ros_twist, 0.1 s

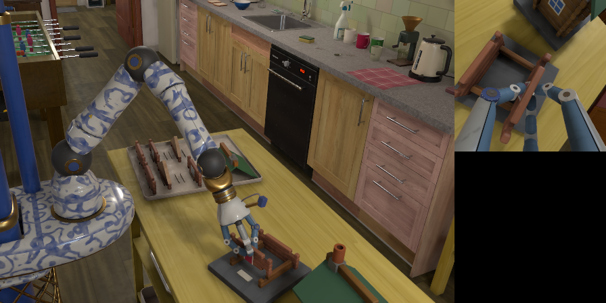R 439 -383 99, 25 -46 -85, -93 -36 -8, 14, tips 0 -17 146, 12 9 145, -11 8 145. Base. Camera -30 -1207 900, 38 79 -47, 91 -41 4

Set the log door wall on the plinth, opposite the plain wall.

twist: {linear: {x: 0.003, y: -0.017, z: -0.015}, angular: {x: 0.00, y: 0.00, z: 0.00}}
gripper: {position: 0.000}
thumb: {thumb_x: 0.000, thumb_y: 0.000, thumb_z: 0.000}
index: {index_x: 0.000, index_y: 0.000, index_z: 0.000}
middle: {middle_x: 0.000, middle_y: 0.000, middle_z: 0.000}
cmd_vel: {linear: {x: 0.000, y: 0.000}, angular: {z: 0.00}}
